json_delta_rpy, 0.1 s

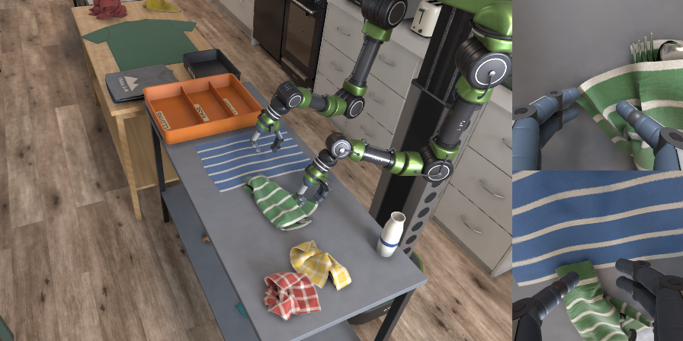R 540 -166 118, 0 0 -100, -99 13 0, 42, tips 0 -30 145, 12 29 147, -12 29 146. L 467 66 33, 0 0 -100, 100 1 0, 42, tips 0 30 145, 12 -29 147, -12 -29 147. Base. Camera 1150 924 1083, -35 -67 -65, -90 42 5

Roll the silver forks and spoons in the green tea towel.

{"left": {"position": {"x": 0.2, "y": 0.0, "z": -2.5}, "grip": 0.34}}
